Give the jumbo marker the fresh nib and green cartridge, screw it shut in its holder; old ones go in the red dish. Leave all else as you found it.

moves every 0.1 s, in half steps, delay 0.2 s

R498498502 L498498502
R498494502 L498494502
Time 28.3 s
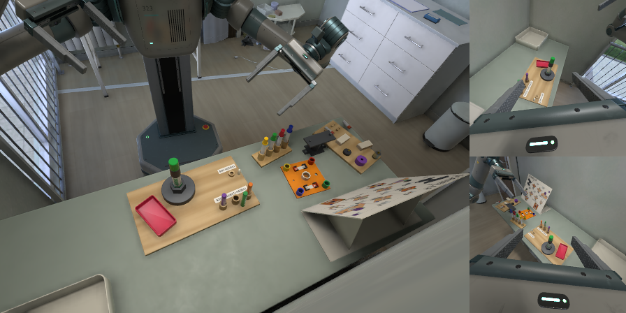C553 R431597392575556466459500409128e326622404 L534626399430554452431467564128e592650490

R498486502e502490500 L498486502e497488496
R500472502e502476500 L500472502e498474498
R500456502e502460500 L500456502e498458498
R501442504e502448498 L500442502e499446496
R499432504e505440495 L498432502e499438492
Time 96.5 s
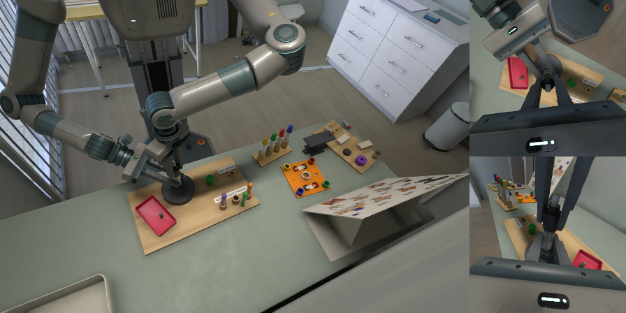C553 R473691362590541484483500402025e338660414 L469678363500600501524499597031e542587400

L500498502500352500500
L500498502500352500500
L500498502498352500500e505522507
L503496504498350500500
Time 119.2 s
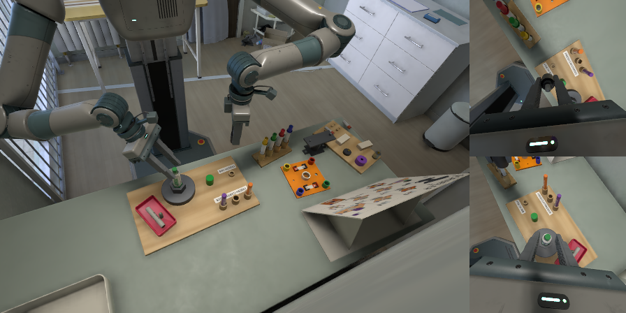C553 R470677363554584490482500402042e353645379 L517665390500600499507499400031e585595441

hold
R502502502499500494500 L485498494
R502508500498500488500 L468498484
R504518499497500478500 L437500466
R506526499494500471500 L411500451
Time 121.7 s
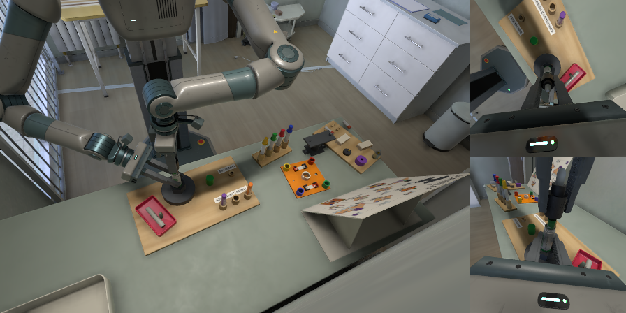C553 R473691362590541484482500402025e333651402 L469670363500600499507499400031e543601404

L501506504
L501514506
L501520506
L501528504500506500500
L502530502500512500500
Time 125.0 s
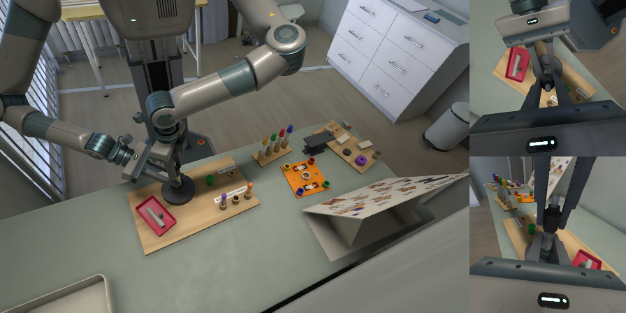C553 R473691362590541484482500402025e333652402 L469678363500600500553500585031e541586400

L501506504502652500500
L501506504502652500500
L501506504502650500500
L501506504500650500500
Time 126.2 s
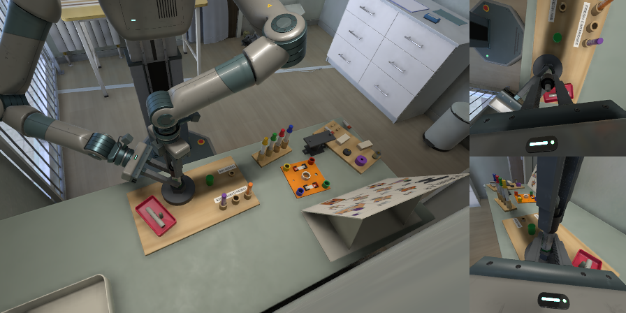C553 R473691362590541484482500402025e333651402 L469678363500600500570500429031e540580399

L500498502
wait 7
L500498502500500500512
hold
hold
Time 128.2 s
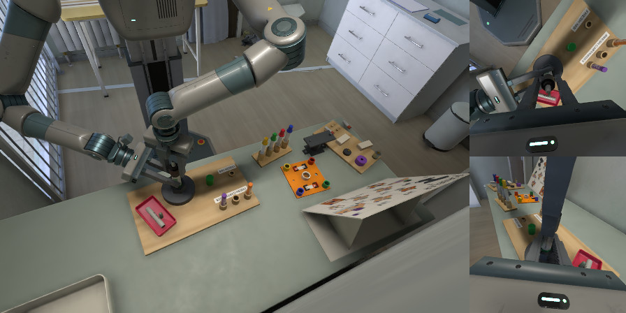C553 R473691362590541484482501402025e333651401 L469679363500600501600500501043e540583399

L501500504500350500500
L500500502500350500500e500514502
L500498502500350500500
L500498502500350500500
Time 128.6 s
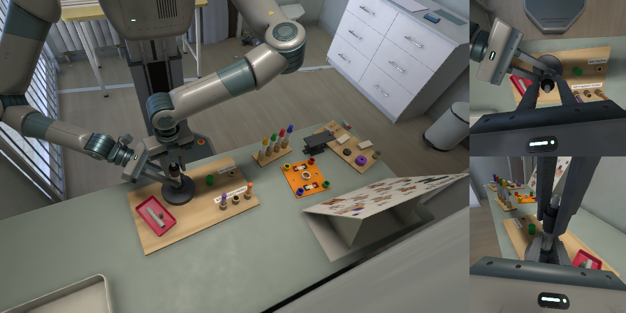C553 R473691362590541484482501402025e333651401 L469679363500600501574499567043e541586400

L500498502500350500500
L502498502500350500500
L502498502500350500500
L502498502500350498500
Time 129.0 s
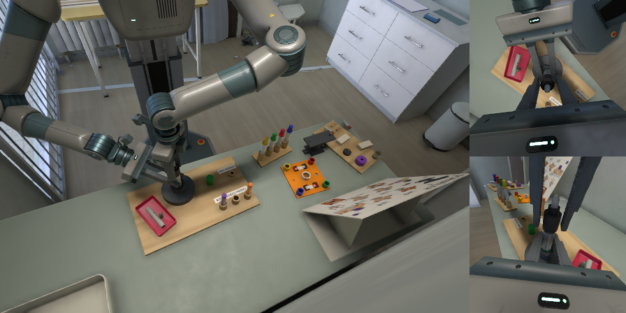C553 R473691362590541484482501402025e333651401 L469679363499600501500499600043e542589401

L500500502500350498500
L500500502500350500500
L500498502498350500500
L502498502498350500500e505522507
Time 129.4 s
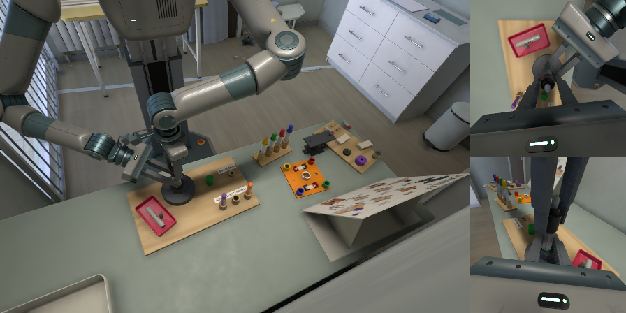C553 R473691362590541484482501402025e333651401 L469679363500600501426499567043e542593402

L501498504500350500500
L500498502500350500500
L500500502500350500500
L502500502500350500500
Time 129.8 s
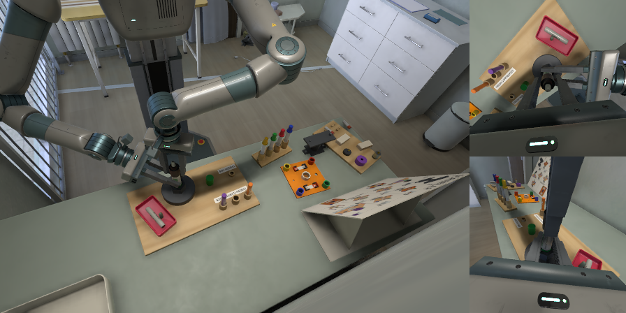C553 R473691362590541484482500402025e333651401 L469679363499600500400499490043e543596403

L502498502500360500500
L502498502500400500500
hold
hold
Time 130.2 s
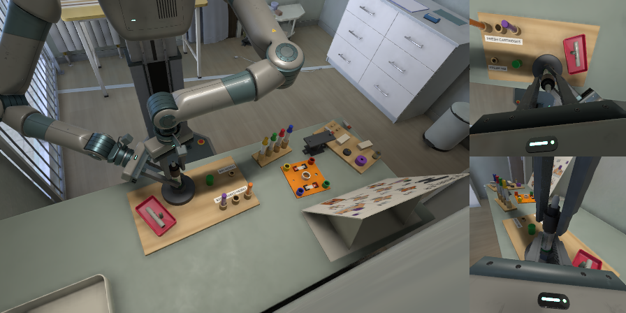C553 R473691362590541484482500402025e333651401 L469679363499600500438499421043e543602404

L500498502500494498460
L500498502500500500460
L501498504500500500460
L501498504500500500490
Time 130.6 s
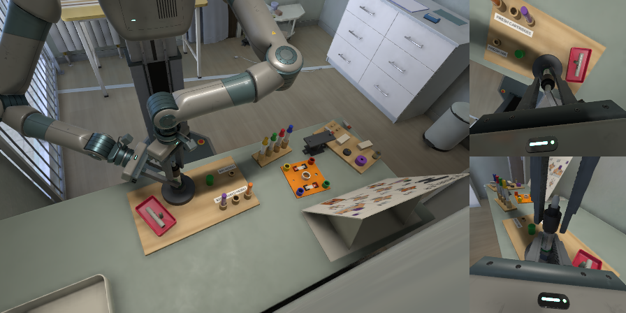C553 R473691362590541484482500402025e333651401 L469679363500600500451500413032e543602404

L501498504500510500490
L501498504500548500490
L500498502500590500500
L500500502500622500500
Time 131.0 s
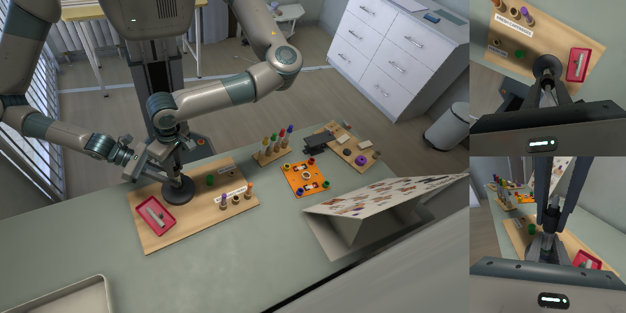C553 R473691362590541484482500402025e333651401 L469679363500600500441500420032e543602404

L500500502500634500500e499468490
L501500504500638500500
L501500504500640500500
L501500504500640500500
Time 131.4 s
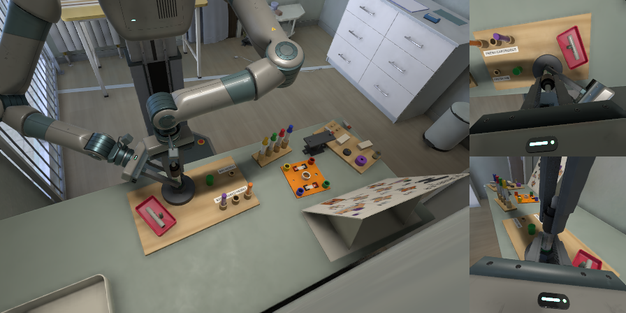C553 R473691362590541484482500402025e333651401 L469679363500600500404500470032e543597403

L501500504500640500500
L500500502500640502500
L500500502500640502500
L500500502500640502500
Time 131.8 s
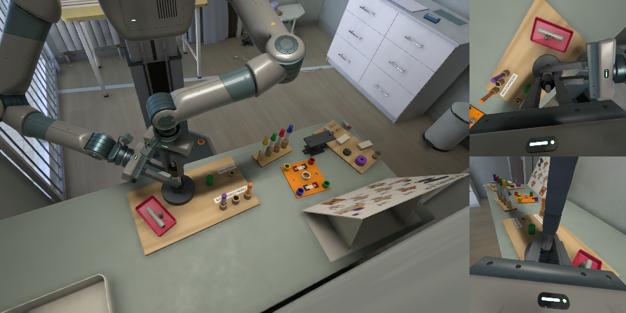C553 R473691362590541483482500402025e333651402 L469679363500600500411500546032e542593402

L501500504500640502500
L501500504500642502500e497476494
L501500504500642502500
L500500502500640502500
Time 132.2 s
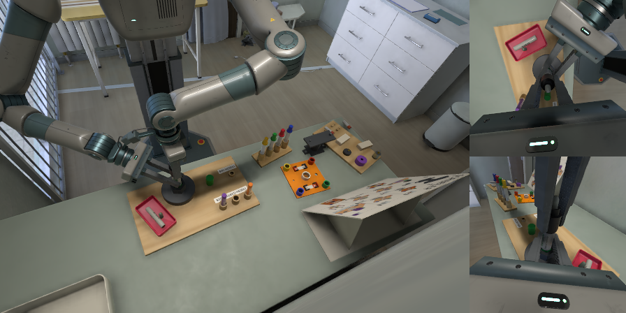C553 R473691362590541484482500402025e333651402 L469679363500600501469499595032e542590401

L500500502500640500500
L500500502500640502500
L500500502500640502500
L500500502500640502500
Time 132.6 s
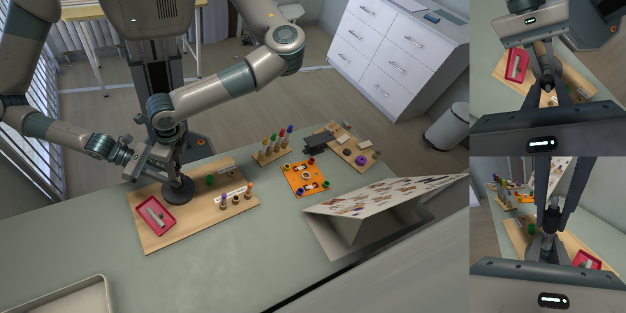C553 R473691362590541484482500402025e333651401 L469679363501600501545499589032e541586400

L500500502500640502500
L500500502500642500500
L500500502500642500500
L500500502500640500500
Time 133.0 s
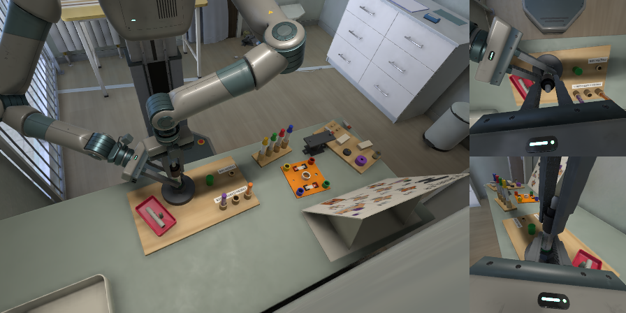C553 R473691362590541484482500402025e333651401 L469679363501600501595499532032e540584399

L500500502500640502500e496486497
L500500502500640502500
L500500502500630500500
L500500502500594500500
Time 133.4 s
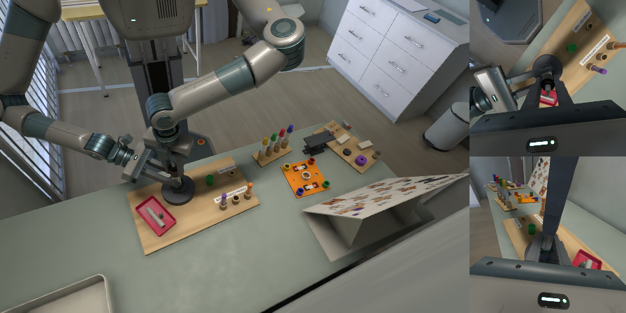C553 R473691362590541484482500402025e333651401 L469679363501600500585500448032e540582399

hold
hold
hold
hold
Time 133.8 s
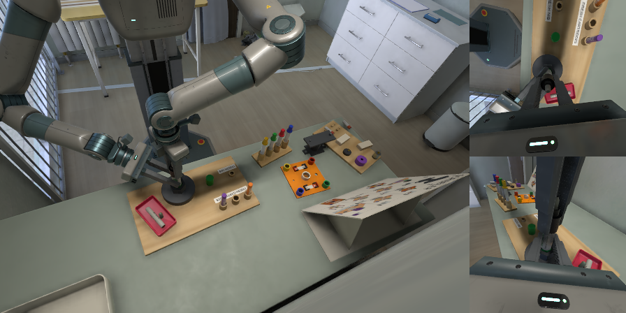C553 R473691362590541484482501402025e333651401 L469679363501600500565499424032e539580398

L501500504500500500511
hold
hold
L502498502
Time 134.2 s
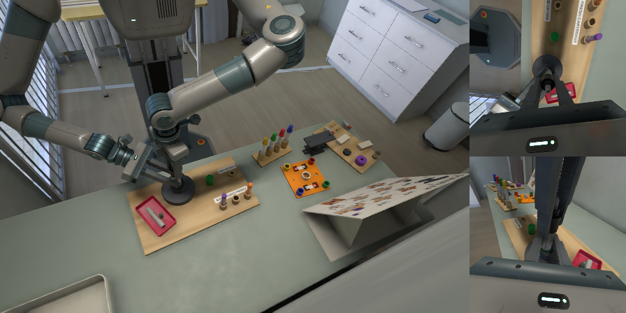C553 R473691362590541484482500402025e333651401 L469680363501600500565500424043e539581398

hold
L502498502498472500500
L500498502498432500500
L500498502498392500500
L500498502500370502500
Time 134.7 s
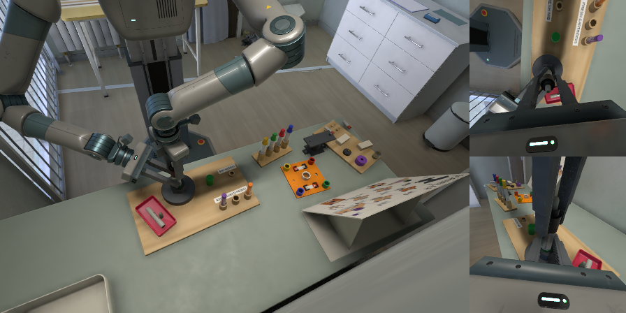C553 R473691362590541484482500402025e333651401 L469680363501600500574499433043e539581398

L502498502500362502500e502512502
L503498504500360500500
L501498504500360500500
L501498504500360500500
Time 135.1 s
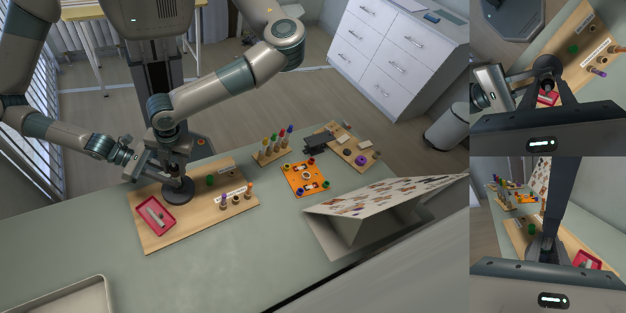C553 R473691362590541484482500402025e333651401 L469680363501600500600499509043e540583399

L500498502500360500500
L500498502500360500500
L500498502500360500500
L500498502498360500500
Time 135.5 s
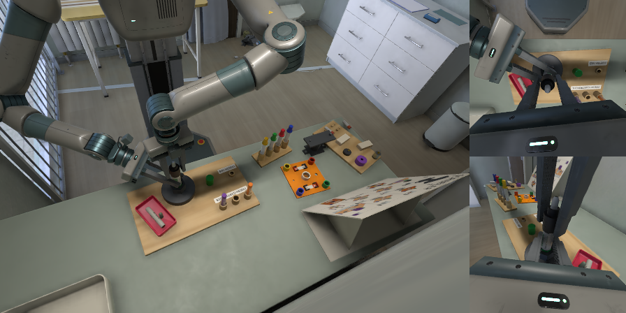C553 R473691362590541484482500402025e333652401 L469679363500600501572499570043e541585400

L500498502500360500500
L501500504500360500500
L500498502500360500500
L502498502500360500500e505516505
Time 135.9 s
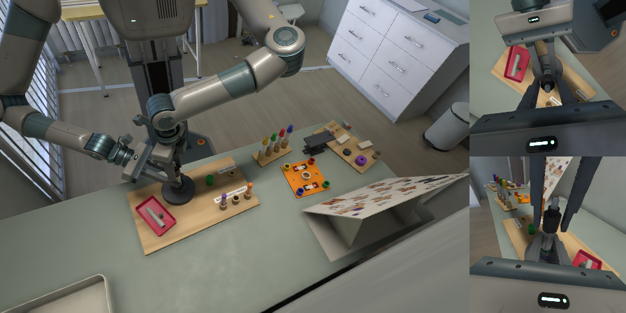C553 R473691362590541484482500402025e333652401 L469679363500600501502499600043e542589400

L502498502500360500500
L500498502498358500500
L500498502498358500500
L501498504500360498500
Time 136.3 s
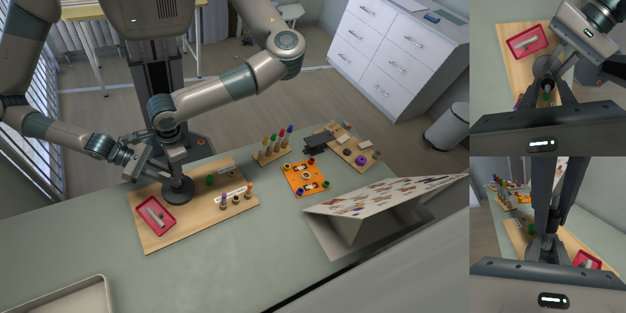C553 R473691362590541484482500402025e333651401 L469679363499600500424499565043e542591401

L500500502500360500500
L501500504500360500500
L502498502500360500500
L500498502500360500500
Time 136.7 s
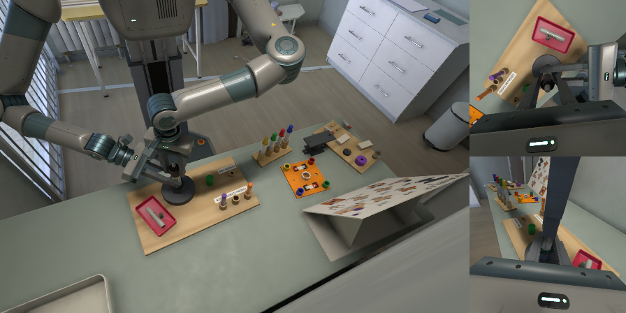C553 R473691362590541484482500402025e333651401 L469680363499600500400499503043e543596403

L500498502500360500500e497522504
L500498502500360500500
L502498502500386498500
L503498504500428500500
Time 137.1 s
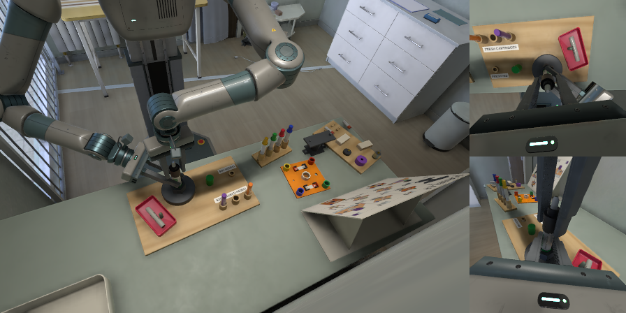C553 R473691362590541484482500402025e333651401 L469679363500600500433500425043e543600404

hold
L501500504500490500460
L500498502500498500460
L500498502500500500468
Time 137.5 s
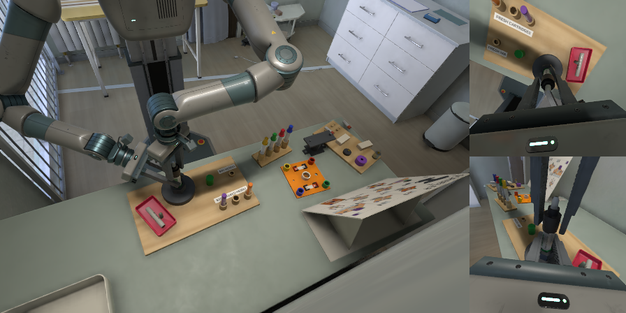C553 R473691362590541484482500402025e333651401 L469679363500600500451500413032e543602404

hold
hold
L500498502500528500500
L501498504498570500500
L501500504498608500500
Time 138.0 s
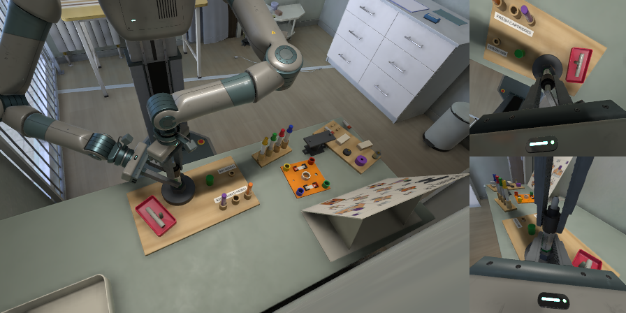C553 R473691362590541484482500402025e333651401 L469679363500600500450500414032e543602404

L501500504498630500500
L500500502500636500500
L500500502500640500500
L500500502500640500500
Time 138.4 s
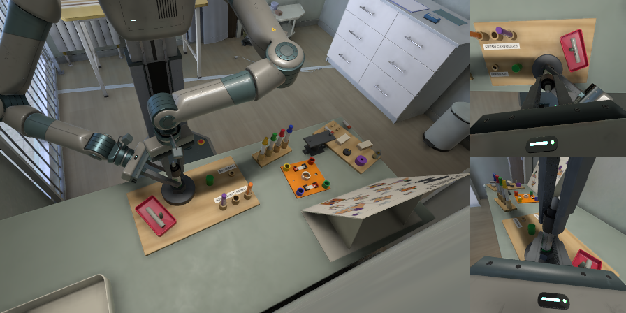C553 R473691362590541483482500402025e333652402 L469680363500600500408500461032e543598403

L500500502498640500500
L500500502498640500500
L500500502498640502500
L500500502500642502500
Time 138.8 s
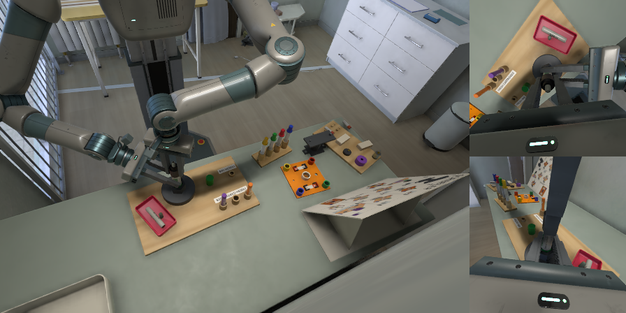C553 R473691362590541483482500402025e333651402 L469680363500600500407500536032e542594402

L500500502500640502500e495476493
L500500502500640502500
L500500502498640502500
L500500502500640502500
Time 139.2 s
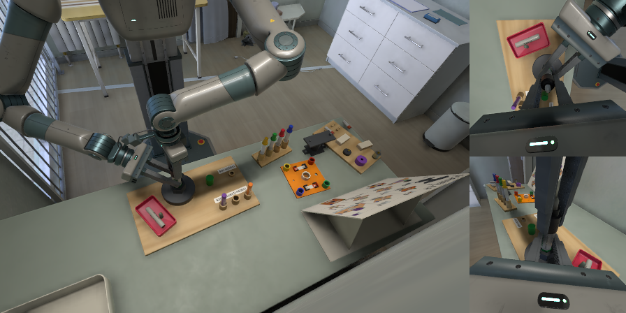C553 R473691362590541484482500402025e333651401 L469680363500600501459499591032e542590401

L501500504500642502500
L501500504500640502500
L501500504500640502500
L501500504500640502500
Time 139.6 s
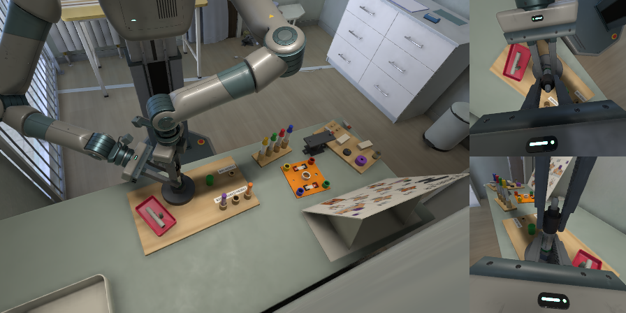C553 R473691362590541484482500402025e333651401 L469680363500600501536499593032e541587400

L501500504500640500500
L501500504500640500500e493482495
L500500502500640500500
L500500502502642500500
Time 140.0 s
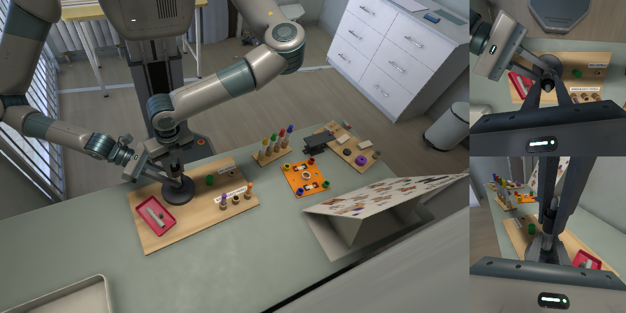C553 R473691362590541484482500402025e333652402 L469680363501600500591499542032e540585399

L500500502502642500500
L501500504500640500500
L501500504500640500500
L501500504500614500500
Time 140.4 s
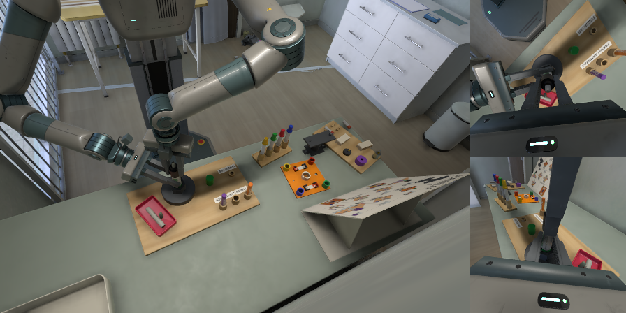C553 R473691362590541484482500402025e333651401 L469680363501600500590499457032e539582399

L501500504502572500500
hold
hold
hold
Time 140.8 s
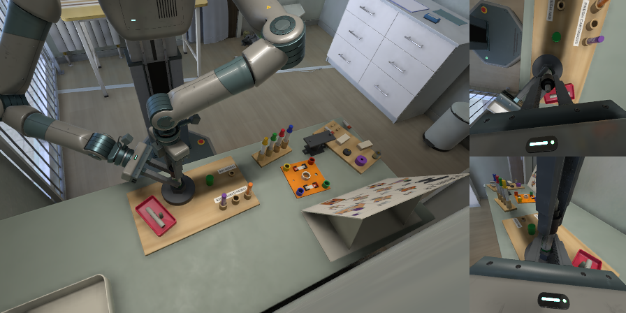C553 R473691362590541484482500402025e333651402 L469680363501600500566499424032e539581398

hold
L501500504500500500511
hold
hold
